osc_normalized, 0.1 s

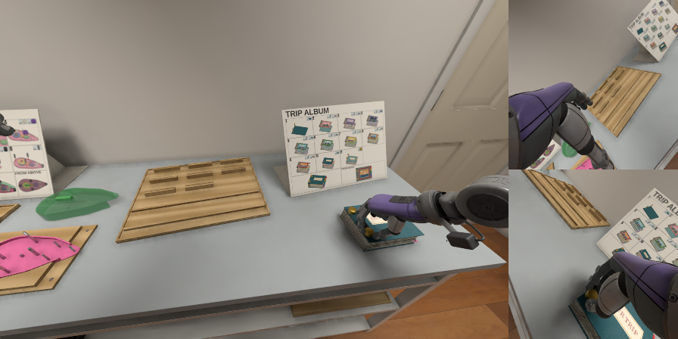R 502 -235 59, 1 0 -100, 70 71 0, 12, tips 13 35 123, 25 61 125, 6 62 125, -10 43 55. L 289 380 362, 0 0 -100, -100 0 0, 96, tips 15 12 123, 21 -106 124, 4 -106 125, -13 -107 122. Base. Head 9 36. Camera 187 15 454, 79 13 -59, 16 -99 0

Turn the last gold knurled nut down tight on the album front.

[0.000, 0.002, 0.006, 0.001, 0.005, 0.039, 1.00, -0.017, -0.047, 0.022, 0.005, 0.024, 0.008, 0.003, 0.024, 0.012, 0.000, 0.000, 0.000, 0.000, 0.000, 0.000, 0.000, 0.000, 0.000, -1.00, 0.000, 0.000, 0.000, 0.000, 0.000, 0.000, 0.000, 0.000, 0.000, 0.000, 0.000, 0.000, 0.000, 0.000, 0.000, 0.000, 0.000]
